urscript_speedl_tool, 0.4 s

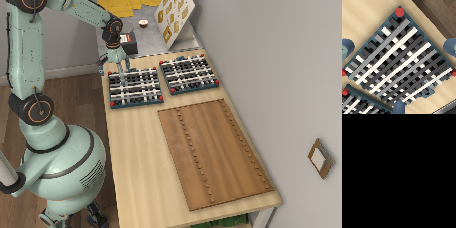R -240 905 1122, -1 100 0, -43 0 90, 120, tips 0 -68 146, 59 34 147, -59 34 147. Base. Camera 1073, 0 72 69, 100 0 0

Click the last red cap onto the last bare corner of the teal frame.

halt
